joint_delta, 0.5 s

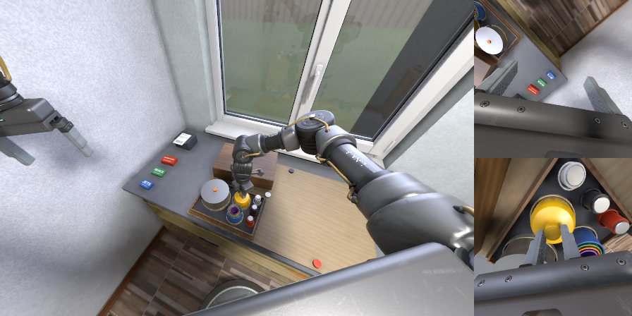R joints 82 13 -114 84 -63 -5 53, 521 -129 107, 0 0 -100, -95 -31 0, 26. L joints 146 38 -130 108 -76 39 150, 469 330 521, 0 0 -100, 0 100 0, 110. Torso joints 841. Base. Camera 129 -17 778, 68 -15 -72, -22 -98 0

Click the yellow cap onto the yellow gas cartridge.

R481492493468515498479475 L495495498491501501495500 B500500500
